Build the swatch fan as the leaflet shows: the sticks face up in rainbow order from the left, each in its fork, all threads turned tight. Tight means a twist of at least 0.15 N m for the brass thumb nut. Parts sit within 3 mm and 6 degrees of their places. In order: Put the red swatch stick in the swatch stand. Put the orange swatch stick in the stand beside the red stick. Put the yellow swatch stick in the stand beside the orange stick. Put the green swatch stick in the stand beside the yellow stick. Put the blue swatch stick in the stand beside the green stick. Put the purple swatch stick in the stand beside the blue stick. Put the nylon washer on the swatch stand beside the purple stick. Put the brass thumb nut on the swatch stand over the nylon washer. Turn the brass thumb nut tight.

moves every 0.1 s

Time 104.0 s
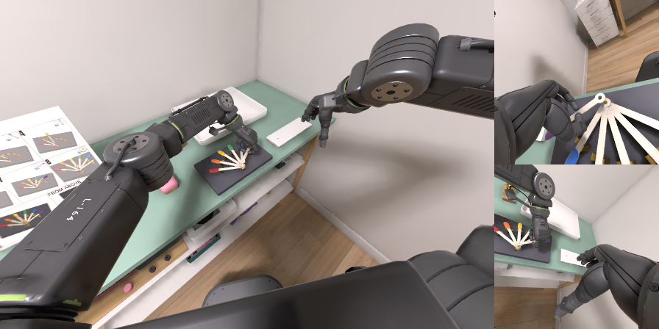C550 R539565331500600500482500598080t513490603i518589604m503590605r489590602l476588586e613528278 L498614357499600499405500531001t515471590i516453592m506462553r492465547l482465543e446561301

L499512498501500500500
L499512498
L499508498
hold
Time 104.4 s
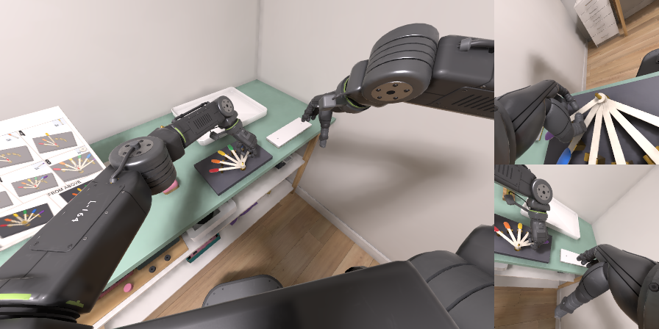C550 R539565331500600500481500598080t513490603i518589604m503590605r489590602l476588586e613528278 L498618357499600500405499531001t515471590i516453592m506462553r492465547l482465543e447564300

hold
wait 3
Lt500496498i500503498
Lt500499500i500501500
Lt500501500i500499500
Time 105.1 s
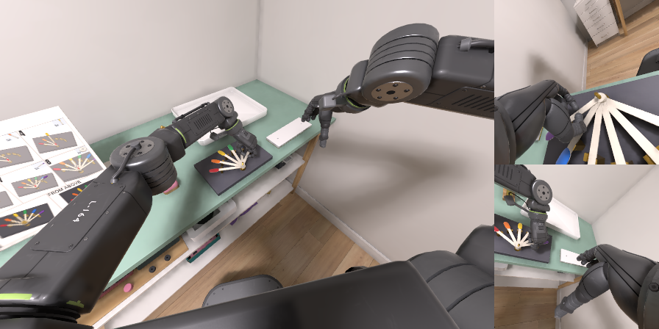C550 R539565331500600500481500598080t513490603i518589604m503590605r489590602l476588586e613528278 L498619357499600500405499531001t515471590i515453592m506462553r492465547l482465543e447564300

Lt500502500i500498500
Lt500503500i500497500
Lt500506500i499492500m500501503r500501502l500500501
Lt500508500i499490500m500501506r500501505l500501504
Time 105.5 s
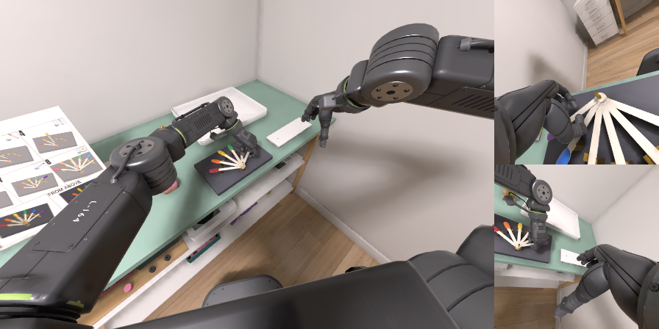C550 R539565331500600500481500598080t513490603i518589604m503590605r489590602l476588586e613528278 L498619357499600500405499531004t515473590i515450592m506462553r492465548l482465543e447564300

Lm500502506
Lt499503500m500500505l500501502
Lm500500504r500500502l500500501
L499498498l500500501
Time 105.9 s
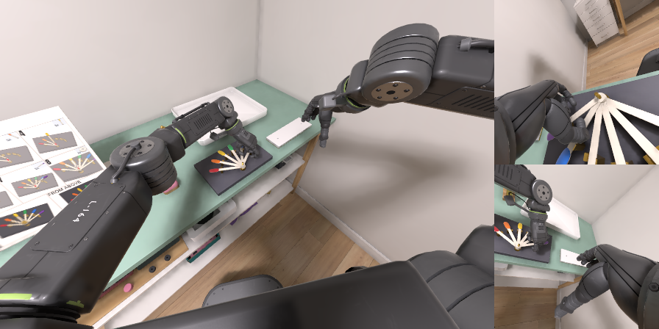C550 R539565331500600500481500598080t513490603i518589604m503590605r489590602l476588586e613528278 L498619357499600500405499531015t514480590i514441592m506464560r492466553l482467547e447564300

L499496498r500500502
L498491497r500500502l501501503
L494481496500498499500
L486472494499495499500l500500501
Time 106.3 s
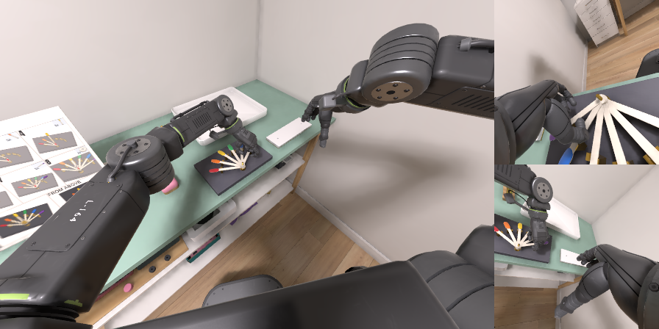C550 R539565331500600500481500598080t513490603i518589604m503590605r489590602l476588586e613528278 L497616357499600500405499530015t514480590i514441592m506464562r492466555l482467550e445563300

L470467489498489498500l500500501e442483497
L456468483497483497500e425484490
L445472479496479497500e417486480
L439477477495477496500e420489472
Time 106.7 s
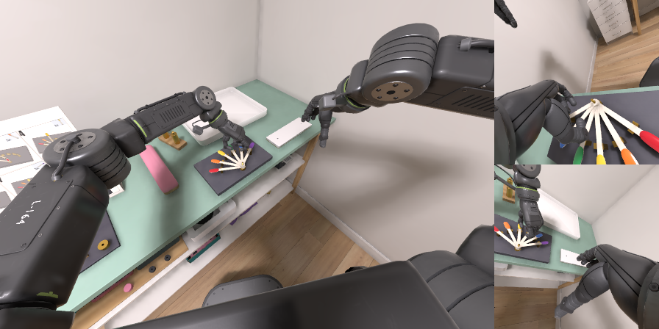C550 R539565331500600500481500598080t513490603i518589604m503590605r489590602l476588586e613528278 L485606353502600498401502514015t514480590i514441592m506464562r492466555l482467550e422557297

L437485477495477496500e428492468
L436492478494476496500e434496462
L436497478494476496500e441497460
L435499478494476497500
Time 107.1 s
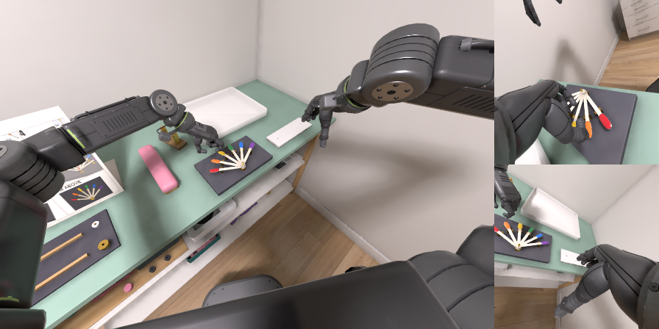C550 R539565331500600500481500598080t513490603i518589604m503590605r489590602l476588586e614528278 L467602347506600495401506490015t514480590i514441592m506464562r492466555l482467550e398555285

L435500478495477497500
L436499478495477497500
L436500478495477497500
L436500478495476497500e466497449
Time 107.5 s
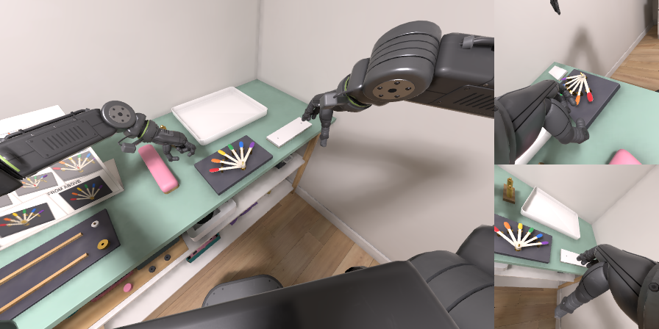C550 R539565331500600500481500598080t513490603i518589604m503590605r489590602l476588586e614528278 L446601340512599492408508462015t514480590i514441592m506464562r492466555l482467550e383554269

L436500478495476497500e471497450
L436500479495476497500e476497452
L437501478495477497500e480498454
L438502479496477497500
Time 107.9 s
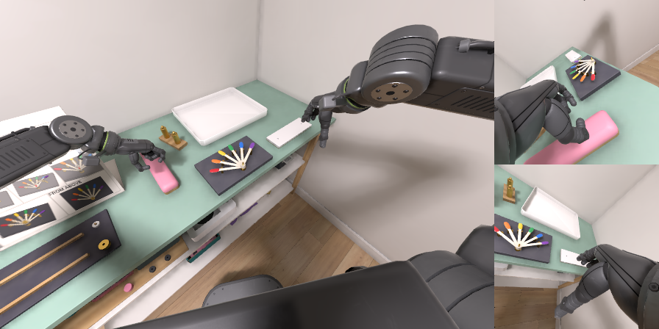C550 R539565331500600500481500598080t513490603i518589604m503590605r489590602l476588586e614528278 L422602332519598491425509435015t514480590i514441592m506464562r492466555l482467550e373554252

L439505478496477497500
L441510477496477497500
L443516476495476497500
L445521476495476498500
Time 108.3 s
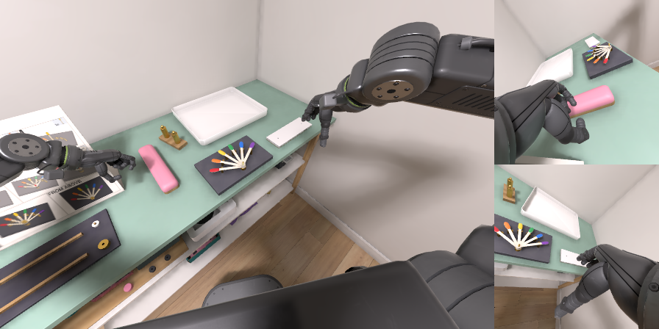C550 R539565332500600500481500598080t513490603i518589604m503590605r489590602l476588586e614528278 L401605325526596492446508416015t514480590i514441592m506464562r492466555l482467550e369554237

L445523476495476498500
L446523476496477498500
L446523476496477497500
L448523476496477497500
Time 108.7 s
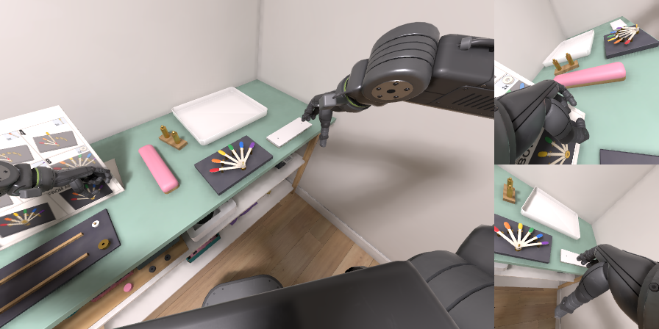C550 R539565332500600500481500598080t513490603i518589604m503590605r489590602l476588586e614528278 L383613317531595495471504404015t514480590i514441592m506464562r492466555l482467550e369554226

L451523478496479498500
L459524482496482499500
L472525487497488499500
L485523493
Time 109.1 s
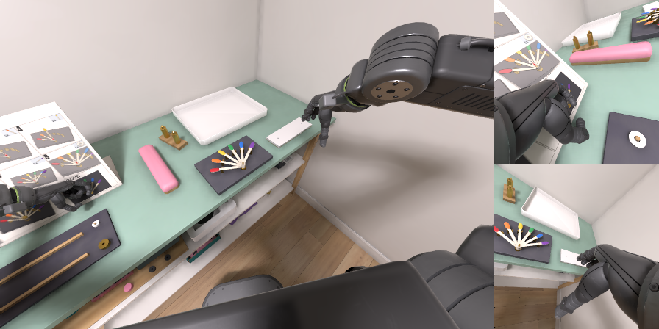C550 R539565332500600500481500598080t513490603i518589604m503590605r489590602l476588586e614528279 L368621311534594498493500400015t514480590i514441592m506464562r492466555l482467550e369555222

L494515497500497500500
hold
hold
L501500499
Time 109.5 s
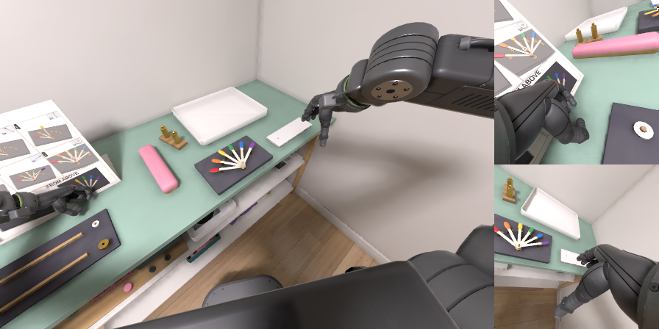C550 R539565332500600500481500598080t513490603i518589604m503590605r489590602l476588586e614528279 L367625310534594499496500400015t514480590i514441592m506464562r492466555l482467550e369556222

Ll500500499
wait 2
Ll500499500
L503499500
L503499501
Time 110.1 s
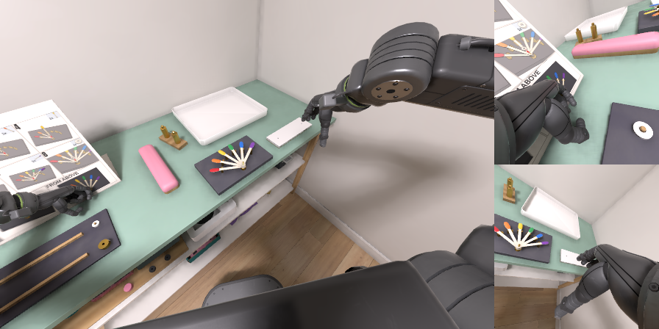C550 R539565332500600500481500598080t513490603i518589604m503590605r489590602l476588586e614528279 L367625310534594499496500400015t514480590i514441592m506464562r492466555l482467549e369556222

Ll500500501
hold
hold
L506492494
L512485487
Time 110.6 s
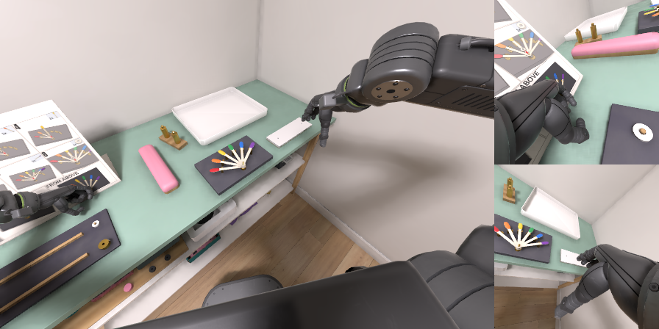C550 R539565332500600500481500598080t513490603i518589604m503590605r489590602l476588586e614528279 L368625310534594499496500400015t514480590i514441592m506464562r492466555l482467550e369555222

L522483478
L529487470
L532494468
L531499470e505495471
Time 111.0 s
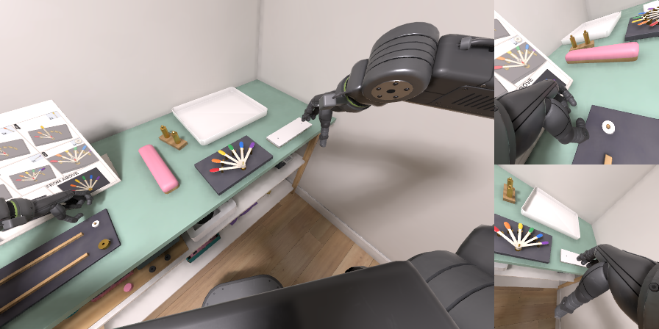C550 R539565332500600500481500598080t513490603i518589604m503590605r489590602l476588586e614528279 L376620302533594499496501400015t514480590i514441592m506464562r492466555l482467550e370552211

Re499502501 L524505476499501499500e504498480
L517509483
L510508490
hold
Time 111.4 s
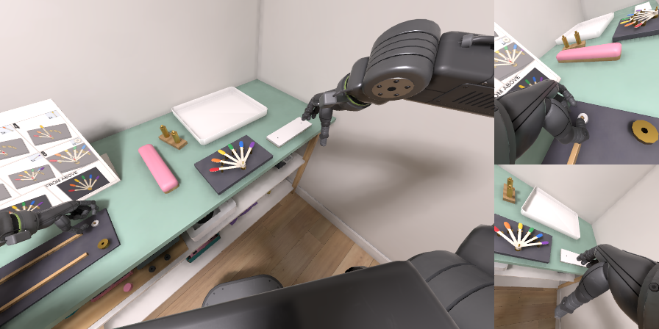C550 R539564332500600500482500598080t513490603i518589604m503590605r489590602l476588586e614528279 L382622295534594498495500400015t514480590i514441592m506464562r492466555l482467550e371551206

hold
hold
hold
L500504500
L500508500500499500500
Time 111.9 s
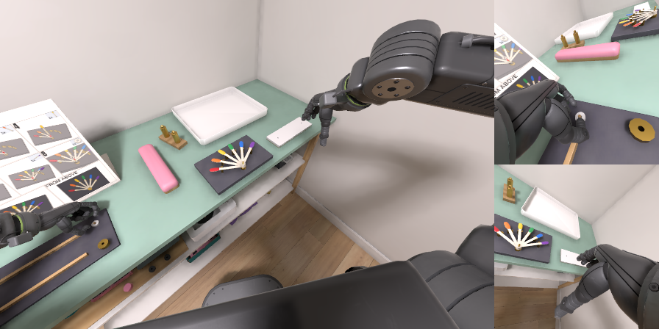C550 R539564332500600500481500598080t513490603i518589604m503590605r489590602l476588586e614528279 L383622295534594498495500400015t514480590i514441592m506464562r492466555l482467550e371551206

L500511500
L500509499
L500506499
hold
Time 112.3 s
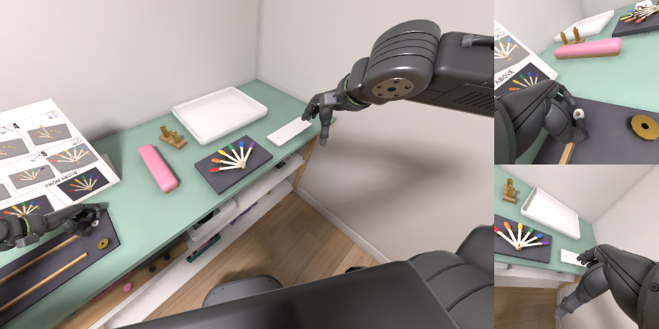C550 R539564332500600500481500598080t513490603i518589604m503590605r489590602l476588586e614528279 L383626295534594498496500400015t514480590i514441592m506464562r492466555l482467550e371551207

hold
hold
Lt501497500i500503500
Lt501495500i500505500
Li500505500
